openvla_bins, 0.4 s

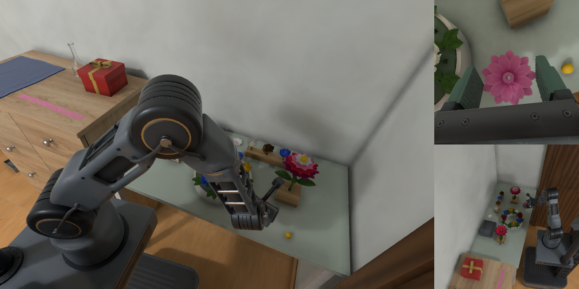R 148 197 722, 38 13 92, 81 43 -40, 73. Camera 720, 5 -72 -69

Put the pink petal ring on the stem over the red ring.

113 45 107 128 144 146 191
